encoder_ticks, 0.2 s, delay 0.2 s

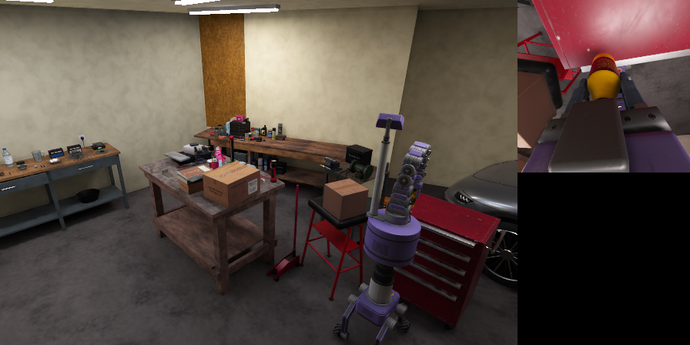R joints -8 6 3 30 -8 14 12, 439 51 229, 0 1 -100, 0 -100 -1, 58. Torso joints 192. Base. Camera -1934 -661 1391, 63 66 -40, 72 -69 0
1952,2121,2084,2384,1956,2210,2190,58,192,0,0,2048

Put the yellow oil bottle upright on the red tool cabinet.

1952,2120,2084,2385,1956,2210,2190,51,192,20,-7,2043
